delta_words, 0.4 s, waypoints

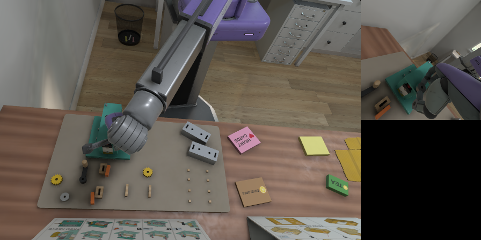R -82 652 372, 0 100 1, -33 -1 94, 3, tips 17 31 104, 18 64 105, 7 33 70, -8 28 64, -17 31 57. Base. Camera 766, 14 81 58, 98 -18 0

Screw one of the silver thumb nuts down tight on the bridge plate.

R left 1 away 1 ccw 25 tipright 1 open 3t500498500i500502500m500500500r501500500l500500501 B500500500
